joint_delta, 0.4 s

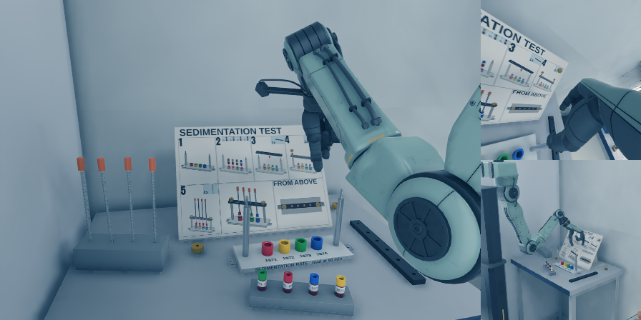R joints 4 14 112 -34 -97 29, 595 -149 213, -5 -16 -99, 65 -76 8, 39, tips 20 15 149, 20 93 150, 8 52 90, -13 48 80. Torso joints 789. Base. Camera 57 292 394, 88 -39 -27, -40 -92 2

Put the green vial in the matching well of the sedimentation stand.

R418422540478532414486t500507500i500490500m500500501r500500500 B500500500
